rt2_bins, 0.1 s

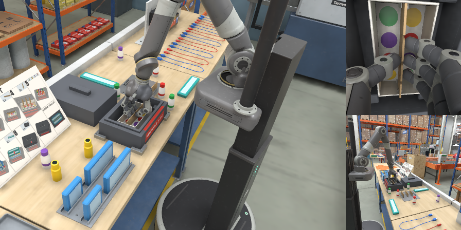R 397 233 83, 13 3 -99, 97 23 13, 2, tips 0 -17 176, 30 9 178, 0 9 178, -30 9 178. Base. Camera -308 1117 965, 39 -69 -61, -81 -57 12

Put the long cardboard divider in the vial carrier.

0 128 128 134 128 128 128 234 128 127 128 128 131 128 128 132 128 128 132 128 128 128 128
